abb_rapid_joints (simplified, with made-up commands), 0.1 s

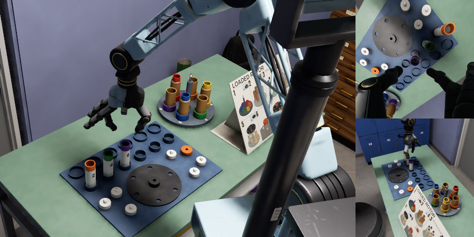R joints -13 40 21 103 -21 41 -26, 640 321 1061, 0 -1 -100, 30 95 -1, 60, tips 0 -43 176, 30 124 157, 0 41 178, -30 125 157. Torso joints 666. Camera -465 525 2007, 74 -26 -62, -25 -96 10
MoveAbsJ [-13.4,40.0,20.9,103.4,-21.3,40.8,-26.4], v10, fine, tool0;
g_MoveTo 60.1;
Set_thumb [0.0,-42.7,175.7];
Set_index [30.3,124.3,157.2];
Set_middle [0.0,40.8,178.1];
Set_ring [-30.3,124.6,156.8];
Set_torso [666.0];

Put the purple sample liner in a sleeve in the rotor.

MoveAbsJ [-13.9,41.8,20.3,103.5,-21.8,39.0,-26.0], v150, fine, tool0;
g_MoveTo 60.3;
Set_thumb [0.0,-43.1,175.8];
Set_index [30.3,124.5,157.1];
Set_middle [0.0,40.7,178.1];
Set_ring [-30.3,124.0,157.4];
